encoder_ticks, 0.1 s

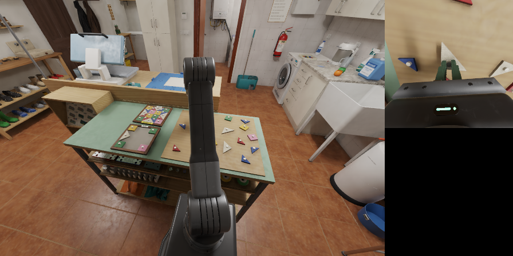R joints -16 52 65 0 62 4, 664 105 66, 0 0 -100, 20 -98 0, 12. Torso joints 478. Base. Head 11 42. Camera -85 16 666, 73 15 -67, 20 -98 0
1865,2643,2787,2047,2758,2098,12,478,0,0,2048,2177,2525

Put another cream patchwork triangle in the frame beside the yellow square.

1815,2625,2788,2048,2776,2096,0,477,0,0,2048,2176,2525
